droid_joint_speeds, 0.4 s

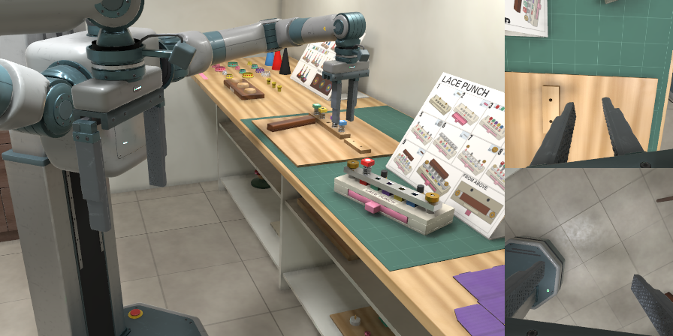R joints -1 116 20 120 -59 92 -145, 400 -450 1072, 0 0 -100, 0 -100 0, 128. L joints 92 73 -80 110 -85 101 -3, 509 465 928, 0 0 -100, -66 -75 0, 40. Torso joints 594. Base. Camera 774 -987 1382, -32 86 -39, 94 35 0

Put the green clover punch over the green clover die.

[0.00, 0.00, 0.00, 0.00, 0.00, 0.00, 0.00, 0.00, -0.09, 0.42, 0.06, -0.12, -0.06, -0.02, -0.68, 0.69, 0.000, 0.000, 0.000, 0.000]
